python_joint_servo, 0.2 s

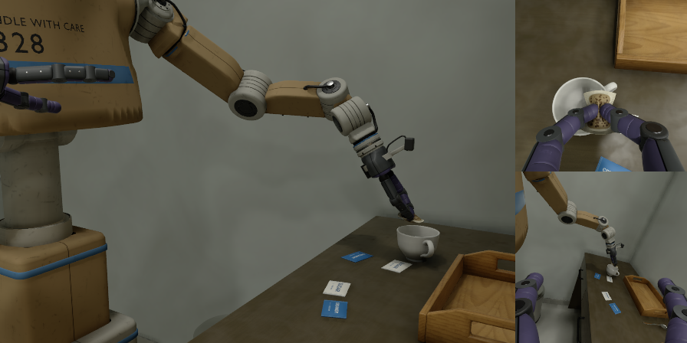R joints 5 66 -25 144 -23 9 131, 258 -92 1121, 21 97 -12, 94 -16 29, 126, tips 0 -74 146, 0 74 147. L joints 34 41 -15 63 -50 -40 152, 548 488 868, 55 6 -84, 12 -99 1, 0, tips 0 7 146, 0 -9 147. Torso joints 565. Camera 810 -517 1131, -52 83 -17, 85 53 0
right.servo_j([0.083, 1.150, -0.439, 2.516, -0.404, 0.162, 2.287])
right.gripper.move(0.126)
right.move_thumb(0.000, -0.074, 0.146)
right.move_index(0.000, 0.074, 0.147)
left.servo_j([0.593, 0.716, -0.260, 1.107, -0.876, -0.691, 2.659])
left.gripper.move(0.000)
left.move_thumb(0.000, 0.007, 0.146)
left.move_index(0.000, -0.009, 0.147)
torso.move(0.565)

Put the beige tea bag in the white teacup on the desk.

right.servo_j([0.081, 1.151, -0.439, 2.518, -0.402, 0.162, 2.286])
left.servo_j([0.760, 0.678, -0.308, 0.829, -0.858, -0.667, 2.527])
left.move_thumb(0.000, -0.020, 0.129)
left.move_index(0.000, 0.030, 0.120)
